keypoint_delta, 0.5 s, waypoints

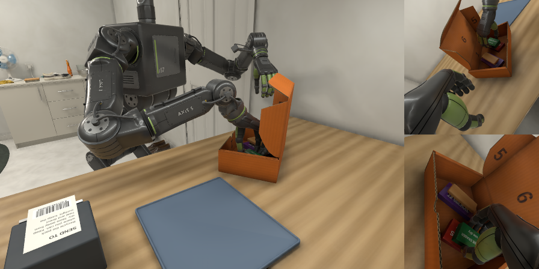R 141 306 598, 6 99 -10, 89 -1 46, 36, tips 15 20 124, 21 70 125, 4 71 125, -13 71 122, -27 67 109. L 234 182 890, 0 100 0, -19 0 98, 53, tips 15 -13 125, 21 -81 126, 4 -81 125, -12 -82 121, -27 -84 109. Base. Camera 349, -1 38 93, 100 3 0

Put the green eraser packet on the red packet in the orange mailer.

R500500500487500493513500506t500493500i500509500m500507500r500509500l500514500 L500500500501500496499500505t500500500i500500500m500500500r500500500l500500500 B500500500
